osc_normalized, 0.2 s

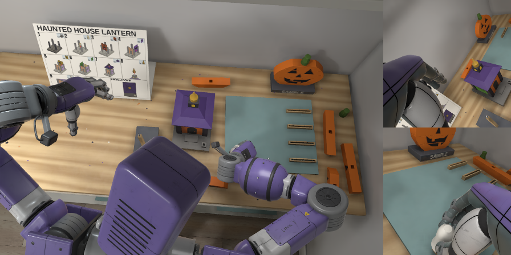R 482 -209 60, 27 21 -94, 62 -79 0, 17, tips 15 32 124, 24 63 125, 6 64 125, -10 40 63. L 351 180 501, 0 0 -100, -91 42 0, 96, tips 15 12 123, 21 -106 124, 4 -106 125, -13 -107 122. Base. Camera 111 -113 1146, 36 8 -93, 20 -98 0

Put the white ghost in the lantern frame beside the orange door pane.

[-0.002, -0.001, 0.090, 0.000, 0.000, 0.000, 0.95, -0.004, 0.007, 0.003, 0.000, 0.000, 0.000, 0.001, -0.009, 0.005, 0.000, 0.000, -0.011, 0.000, 0.000, 0.000, 0.000, 0.000, 0.000, -1.00, 0.000, 0.000, 0.000, 0.000, 0.000, 0.000, 0.000, 0.000, 0.000, 0.000, 0.000, 0.000, 0.000, 0.000, 0.000]
